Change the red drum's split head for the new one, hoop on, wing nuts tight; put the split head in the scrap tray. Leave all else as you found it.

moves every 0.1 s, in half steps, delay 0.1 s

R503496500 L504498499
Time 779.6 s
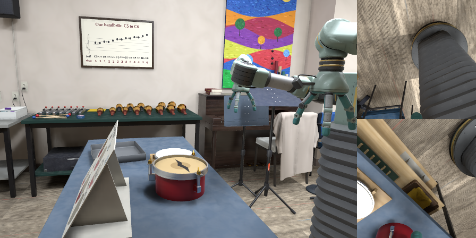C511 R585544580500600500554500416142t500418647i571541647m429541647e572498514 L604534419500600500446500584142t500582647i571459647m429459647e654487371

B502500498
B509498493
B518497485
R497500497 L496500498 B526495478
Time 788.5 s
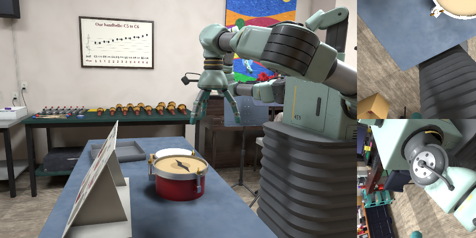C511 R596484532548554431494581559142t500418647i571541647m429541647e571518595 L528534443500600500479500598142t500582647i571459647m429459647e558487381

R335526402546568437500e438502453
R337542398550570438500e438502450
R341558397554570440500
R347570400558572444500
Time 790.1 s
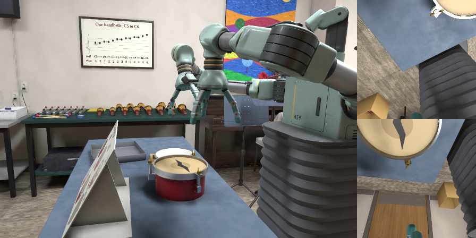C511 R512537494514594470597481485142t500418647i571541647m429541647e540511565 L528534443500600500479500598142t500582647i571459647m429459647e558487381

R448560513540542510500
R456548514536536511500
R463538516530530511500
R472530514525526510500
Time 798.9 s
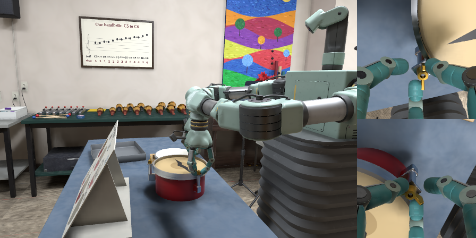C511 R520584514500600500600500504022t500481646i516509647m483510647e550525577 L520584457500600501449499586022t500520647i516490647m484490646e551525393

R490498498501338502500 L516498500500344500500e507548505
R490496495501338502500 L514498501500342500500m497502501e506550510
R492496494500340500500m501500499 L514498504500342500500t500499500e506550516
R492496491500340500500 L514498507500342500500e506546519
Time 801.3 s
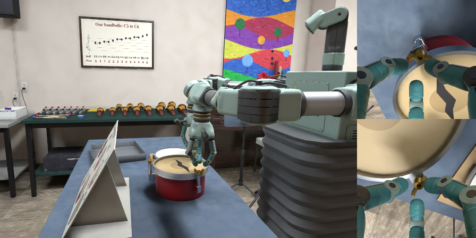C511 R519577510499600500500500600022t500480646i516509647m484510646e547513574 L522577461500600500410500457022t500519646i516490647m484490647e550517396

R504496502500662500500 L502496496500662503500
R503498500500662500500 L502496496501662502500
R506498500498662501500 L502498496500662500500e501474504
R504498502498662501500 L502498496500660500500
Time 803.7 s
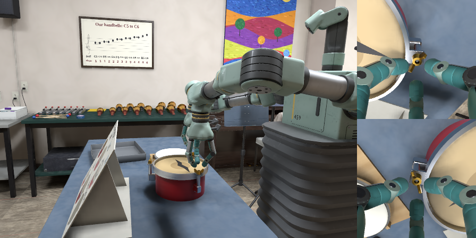C511 R520578512500600500426500433022t500480646i516509647m484510647e549538572 L520578459500600500592500462022t500519646i516490647m484490647e551498398

R511528506500496500500 L495530491500496500500
R504526502500484500500 L500528494500484500500
R501520502500464500500 L505520496500464500500
R497512503500424500500 L506512495500424500500
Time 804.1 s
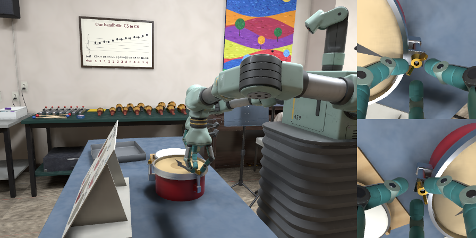C511 R521582514500600500429500430022t500480646i516509647m484510647e552540574 L519583457500600500594500466022t500519646i516490647m484490647e551501398

R494504502500388500500 L510504494500388500500
R491498502500360500500 L513500494500360500500e499522487
R490496501501348502500 L516498497500348500500e499524487
R490498498501342502500 L517498498500342500500t500500501e499526487
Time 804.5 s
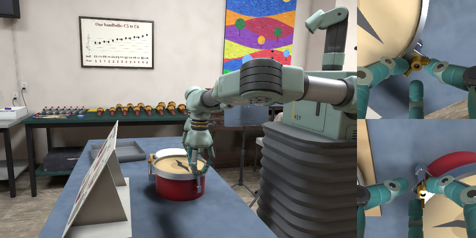C511 R520584514500600500480500402023t500480646i517510647m483508647e552537575 L520584457500600500597500523022t500519646i517490647m484490647e550503396

R490498495500340500500 L515498502500340500500e499528490
R492498494500340500500m501502500 L514498504500340500500i499500500
R493498492500340500500 L514498507500340500500
R496498490500340500500i499498499 L509498508500340500500i498501500
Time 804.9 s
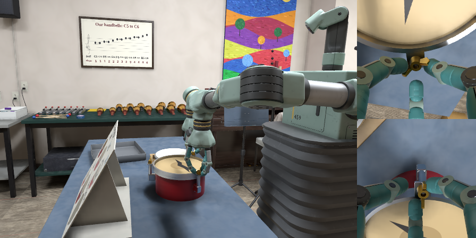C511 R518584514500600500562500421023t500480646i517511647m483508647e550531576 L522584457500600500546500589022t500518647i517490647m484490647e550507394

R498496489501340502500m501502500 L508498509500340500500
R499496487501340502500 L506498510500340500500i498501499
R502496487500340500500m501503500 L504498510500340500500t500501500
R505498488500340500500i499498500m502503500 L501498510500340500500e497536508
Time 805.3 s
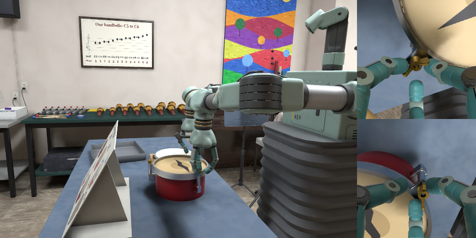C511 R517584512500600500600500496023t500481646i517510646m483509647e548526575 L523584459500600500462500592022t500519647i517490647m484490647e550511394

R508498488500340500500 L498498510500340500500e498542510
R511498488500340500500i499498500 L495498510500340500500
R512496490500340500500 L494498508500340500500
R513496494500340500500m502502499 L491498505500340500500
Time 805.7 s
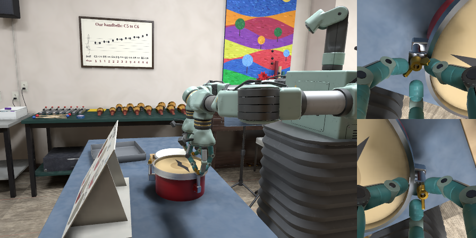C511 R518584510500600500568500574022t500481646i516509647m483509647e547521574 L523584461500600500405500530022t500519647i517491647m484490647e550517395

R515498495500340500500 L491498502500340500500i498500499
R514498498500340500500 L490498501500340500500
R514496501500340500500m502502500 L490498498500342500500
R514496504500340500500 L490498495500342500500e504546507
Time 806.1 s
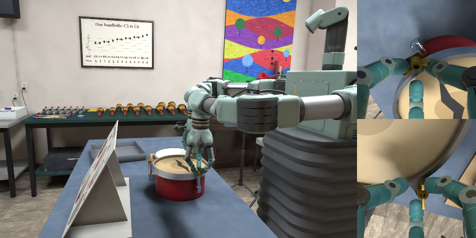C511 R520584510500600500487500599022t500481646i516509647m483510646e547517574 L521584461500600500415500447022t500519647i517490646m484490647e550522397

R512496505500340500500 L493498492500342500500e504546507
R509498508500340500500 L494498490500340500500t500501500
R508496509500344500500 L495498488500344500500i498501500
R507498508500368500500 L498498489500368500500e504522499
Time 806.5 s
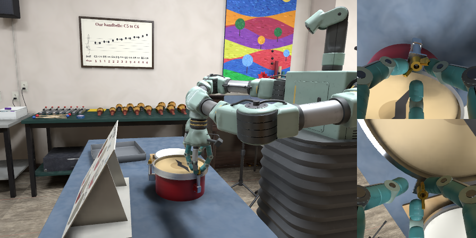C511 R521584511500600500416500554022t500481646i516509647m484509646e547513574 L519584460500600500485500401022t500519647i517490646m484490647e550529397

R505498506500406500500 L501498492500406500500e503510497
R503496503500478500500i500500499 L502498493500478500500
R503494500500546500500 L502494496500548500500
R503482500500604500500 L503482497500606500500
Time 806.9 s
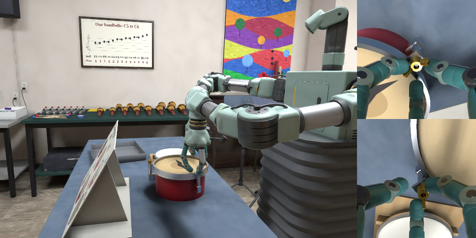C511 R522584512500600500401500514022t500481646i517509647m484510646e548510575 L519584459500600500528500404022t500519646i516491647m484490647e551531397

R503470500500636500500 L502468499500636500500
R503462500500652500500m499499500 L503462497500652500500t500499500
R502462499500658500500 L504462499500658500500
R502472499500660500500i500501500 L506472498500660500500i501500500
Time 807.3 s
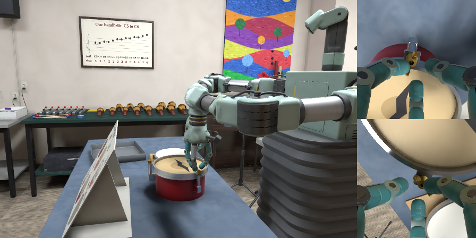C511 R522580512500600500434500575022t500481646i516509646m485511646e549511576 L519580459500600500459500409021t500519647i515491647m484490647e550523396

R500482497500662500500m499499500 L506482498500662500500
R500492497500662500500 L506490498502662499500
R499496498500662500500 L506496498502662499500e500470503
R499496498500662500500 L504496499500662500500
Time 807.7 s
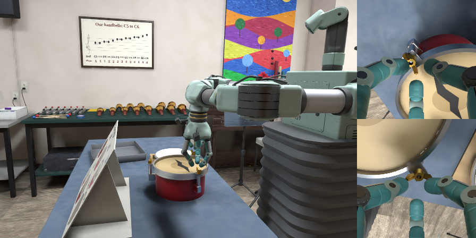C511 R521577512500600500515500599022t500481646i516510646m484510646e549514576 L519577459500600500404500474021t500519646i516491647m484490647e550514396

R499496498500662500500 L506498498501662502500
R502496499500662500500 L506496500501662502500
R502498499500662500500 L507496499501662502500
R500498497500662500500 L506498498500660500500
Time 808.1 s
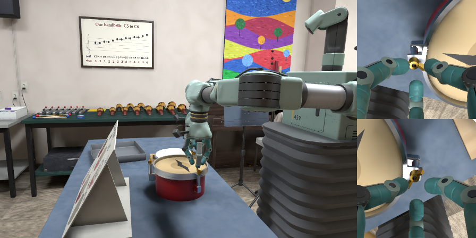C511 R521577512500600500586500551022t500481646i516510646m484510646e549519576 L519577459500600500418500558021t500519646i516491647m484490647e550510396

R500498497500662500500 L506496498500660500500
R500498497500662500500 L504498499500662500500e499486508
R500498500500662500500 L504496499500662500500
R500496500500662500500 L506498498500662500500
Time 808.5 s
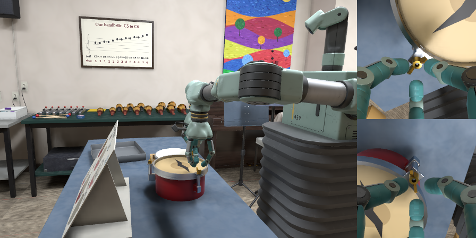C511 R520577512500600500594500466022t500481646i516510646m484510646e549523576 L520577459500600500492500600021t500519646i516491647m484490647e550505397

R500498500500662500500 L506498498500662500500
R500496497500660500500 L506498498500662500500
R500498497500660500500 L506496498500662500500
R500496497500662500500 L506498498500662500500
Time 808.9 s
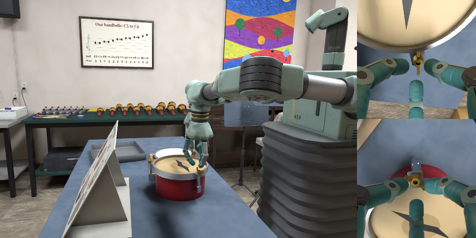C511 R520577512499600500534500406022t500481646i516510646m484510646e549529575 L520577459500600500572500570021t500519646i516491647m484490647e550502397

R499498498500662500500 L506496498500662500500
R499498498500662500500 L506498498500662500500
R500498500500654500500 L504498499500654500500
R502498499500612500500 L504498499500612500500
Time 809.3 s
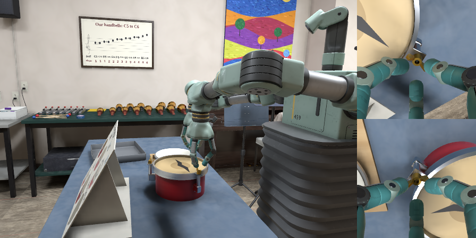C511 R519577512500600500450500414022t500481646i516510646m484510646e549534573 L521577459500600500599500489021t500519646i516491647m484490647e551499398

R503496497500566500500 L504496499500566500500
hold
R502496499
hold
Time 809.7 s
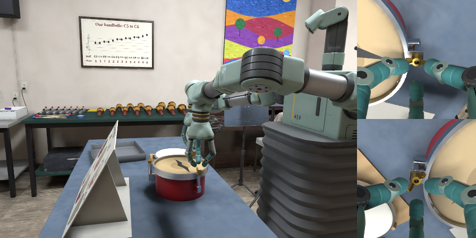C511 R519577512500600500421500439022t500481646i516510646m484510646e549538572 L521577459500600500588500452021t500519646i516491647m484490647e551497398

hold
R494506502500498500500 L510506494
R487514506 L516514491502500499500
R487524506 L518524490
R491528502500496500500 L513530494502498499500
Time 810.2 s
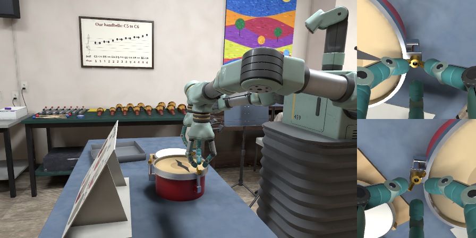C511 R518578512500600500421500439022t500481646i516510646m484510646e549538572 L522578458500600500588500452021t500519646i516491647m484490647e551498398

R499526498500482500500 L507528499501486502500
R502520496500462500500 L504520502501464502500
R502512493500424500500 L504512505500424500500e496528501
R502504490500386500500 L504504507500386500500
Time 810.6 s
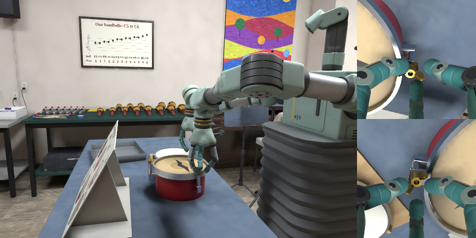C511 R517583513500600500426500433022t500481646i516510646m484510646e550540572 L523583458500600500591500458021t500519646i516491647m484490647e551501397

R504500486500358500500 L502500509500356500500
R507498486500344500500m501499500 L501498510500344500500i500499500
R509498486500340500500t500504499i497496499m505497498 L498498510500338500500
R511496488500338500500t500508497i493494497m509495496 L495498510500338500500i500497500m500502499
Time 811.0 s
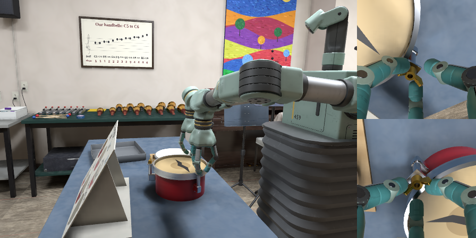C511 R517583511500600500484500401022t500480646i515511646m484509646e549536573 L523584460500600500597500524022t500519646i517492647m483489647e550504397

R513496491500338500500t500509496i491493495m510494494 L494498508500336500500
R513496494498338501500t500506497i495495497m506497497 L491498505500336500500e497532505
R515496495498338501500t500504498i499497499m501500500 L491498502500336500500i500497501e497538503
R514496498500338500500t500502500i501498501m497502503 L492498499502338499500e497534503
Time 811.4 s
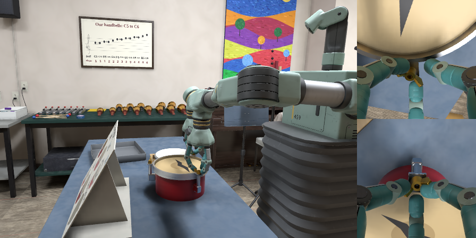C511 R519584510500600500566500425009t500483645i510508644m493504642e548530573 L522584461500600500543500590022t500519646i517492646m483489647e550508398

R514496501500338500500t500501500i502499501m495503503 L492498497502338499500i500497501m501503500
R514496504500338500500t500501500i503499501 L492498494500336500500i499497500
R514498507500338500500t500501500i503499501m496502502 L492498491500336500500m501503500
R511498509500338500500 L494498490499336498500e502536493
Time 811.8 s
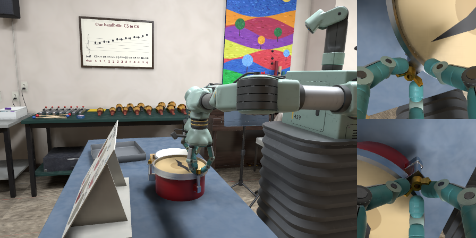C511 R520583510500600500600500503013t500483646i511509645m489506644e548524574 L520584461500600501458500591022t500519646i517491647m483490647e549512398

R509498511500338500500t500501500i503500501m498501501 L497498487500336500500e502542490
R505498512500338500500t500501500i504500501 L498498486500336500500
R503498513500338500500t500500499m499501500 L501498486500336500500m501502499
R501498513500338500500m499501500 L505498488500338500500
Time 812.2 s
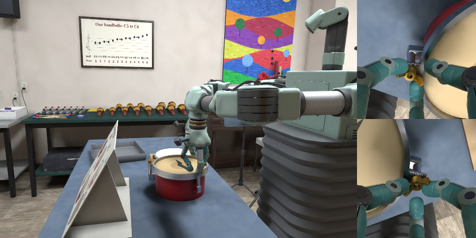C511 R522583512500600500562500579016t500482647i512509645m487508646e549519576 L519583459500600501403500524022t500519646i517490647m483491647e550518396

R496498511500338500500 L508498488499338498500i499499500
R495496510500338500500t500501500 L511498488499338498500
R492496507500336500500t500503500i499498500m502499500 L512498490500336500500
R491496505500336500500t500505499i497497499m504497498 L513498491500336500500
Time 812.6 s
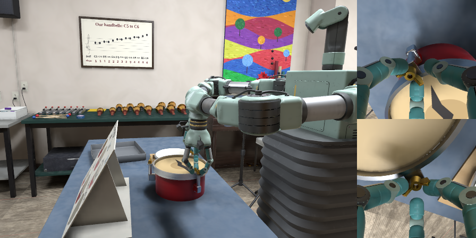C511 R521584514500600500479500598019t500481646i514509645m486509646e549515577 L519584458500600500420500440022t500519646i517490647m484491646e550523394

R491498502500338500500i498497499 L513498494500336500500e507552499
R490498501500342500500t500503499i500499500m501499500 L514498498500342500500i499499500
R490498498500368500500t500501499m499501501 L513498499500366500500
R493496498500406500500i502500500m498502501 L511498501500406500500m501501500
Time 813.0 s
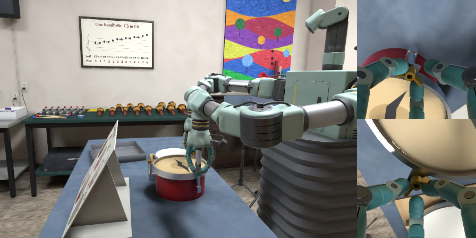C511 R519583514500600500411500546014t500482646i512508645m489506644e549511577 L521584457500600500495500400022t500519646i517490647m483491647e551530393

R496496498500476500500t500501500m498501501 L507496499500476500500
R499492498500546500500t500501500i502500501 L504494499500546500500
R502482499500604500500m498501501 L504482499500604500500
R502470499501636502500 L503470500500638500500t500503500i503498500m499499499
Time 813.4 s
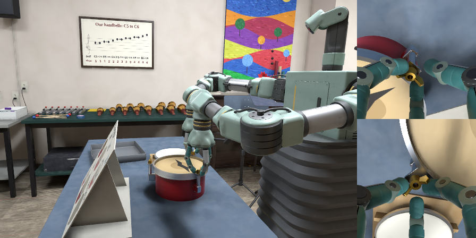C511 R518583514501600500402501519018t500481647i514508645m487508646e549510576 L522583457500600500524500403022t500519646i516490647m483491647e552533393

R503462497501652502500t500500499i501501500m498501500 L502462499500652500500i503499500
R505462496501658502500t500498500i503502500m496502500 L502462499500658500500i503500500m498498500
R506472495500662500500t500496500i504502500m495503500 L502472499500660500500e496444501
R506484495500662500500 L501482502501662502500
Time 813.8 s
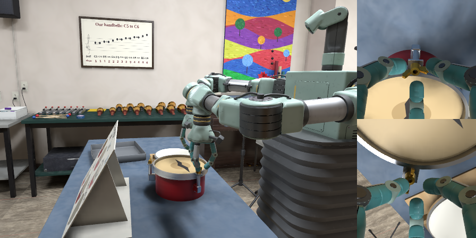C511 R518579514500600500442500582020t500481646i516509646m485509646e549511576 L522579457500600500449500414026t500521646i518489647m482490646e551523392

R505492496500662500500 L501492502501662502500m499499500
R505494496500662500500 L500494503501662502500
R505496496500662500500 L501496502500662500500
R505498496500662500500 L501496502500662500500
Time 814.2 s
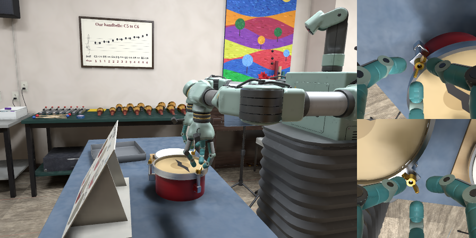C511 R518577514500600500526500596028t500478646i519510646m481511646e549515577 L522577457500600500401500484027t500522646i519489647m481489646e550515393

R505498496500662500500 L501496502501662502500
R505498496500662500500 L501498502501662502500
R505498496500662500500 L501498502501662502500e499478508
R506498495500662500500 L501498502501662502500
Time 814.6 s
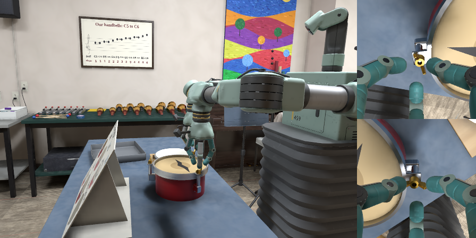C511 R519577513500600500591500541028t500478646i519510646m481511646e549519577 L521577458500600500425500566027t500522646i519489647m481489646e550509394

R503496495502662499500 L501496502501662502500
R505498493502662499500 L503498500500662500500
R503498495500662500500 L501496502501662502500
R505498496501662502500 L501498502501662502500
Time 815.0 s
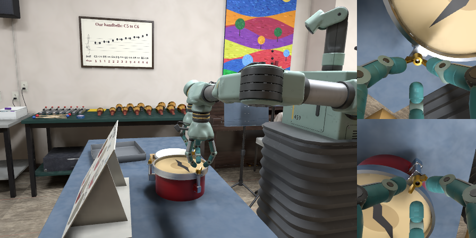C511 R519577513500600500590500456028t500478646i519510646m481511646e549524576 L521577458500600501503499600027t500522646i519489647m481489646e550505395

R505496496501662502500 L501498502501662502500
R505496496500654500500 L501496502501654502500
R505496496500614500500 L501496502498612501500
R503498497 L502496499500564500500
